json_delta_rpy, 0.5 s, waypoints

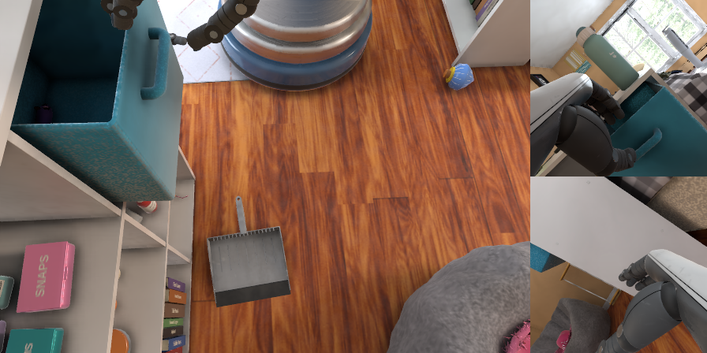R 606 1 380, -13 99 10, 99 13 -6, 136, tips 21 -15 175, 30 148 177, 6 149 178, -18 150 173, -40 147 146. L 747 375 884, 48 -40 -78, -44 66 -61, 60, tips 21 -26 177, 30 -107 178, 6 -107 178, -18 -108 173, -39 -111 155. Camera 909 678 1195, -27 -25 -93, -68 74 0

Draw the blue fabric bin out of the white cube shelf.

{"right": {"position": {"x": 0.3, "y": 0.0, "z": -0.4}}, "left": {"position": {"x": 21.3, "y": -21.7, "z": 6.1}, "rotation": {"roll": 7.4, "pitch": 5.0, "yaw": 1.7}, "thumb": {"thumb_x": -0.1, "thumb_y": 0.3, "thumb_z": 0.1}, "index": {"index_x": 0.0, "index_y": 0.8, "index_z": 0.0}, "ring": {"ring_x": 0.0, "ring_y": 0.8, "ring_z": 0.0}, "little": {"little_x": -0.1, "little_y": 0.6, "little_z": 0.0}}}
